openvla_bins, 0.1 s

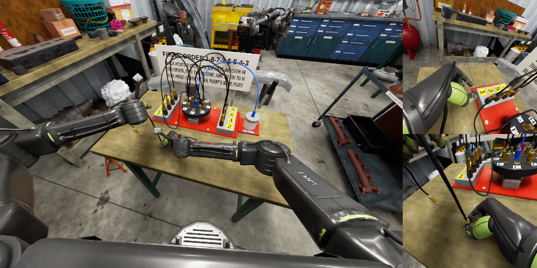R -192 50 673, -68 42 60, 18 -70 69, 2, tips 15 34 124, 16 59 125, 6 44 70, -10 40 62, -21 40 56. L -253 -126 611, 23 -14 96, 96 19 -21, 7, tips 15 -31 124, 15 -62 125, 7 -44 74, -10 -40 66, -21 -40 59. Base. Head 3 49. Camera 570, 0 -65 -76

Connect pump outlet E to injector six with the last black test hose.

128 128 128 128 128 128 0 128 128 128 128 128 128 128 128 128 128 128 128 128 128 128 128 128 128 128 128 128 19 128 128 128 128 128 128 128 128 128 128 128 128 128 128 128 128 128 128 128 128
